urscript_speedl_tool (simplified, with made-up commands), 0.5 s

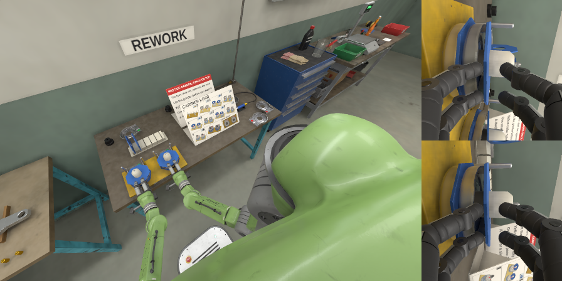R -230 775 404, -56 14 82, -8 -99 11, 16, tips 18 -16 147, 18 16 147, -18 15 146, -18 -17 146. L -384 778 295, -56 12 82, -7 -99 10, 17, tips 18 16 147, 18 -18 147, -18 -17 147, -18 16 147. Base. Camera 857, 0 80 60, 100 0 0

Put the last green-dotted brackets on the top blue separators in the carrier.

right: speedl(in_tool([0.000, 0.131, -0.097, 0.00, 0.00, 0.00]), a=5)
right: rq_move(223)
right: set_thumb([0.000, 0.000, 0.000])
right: set_index([0.000, 0.000, 0.000])
right: set_middle([0.000, 0.000, 0.000])
right: set_ring([0.000, 0.005, 0.000])
left: speedl(in_tool([0.000, 0.105, -0.090, 0.00, 0.00, 0.00]), a=5)
left: rq_move(222)
left: set_thumb([0.000, 0.000, 0.000])
left: set_index([0.000, 0.005, 0.000])
left: set_middle([0.000, 0.005, 0.000])
left: set_ring([0.000, 0.000, 0.000])
set_base([0.000, 0.000, 0.000])
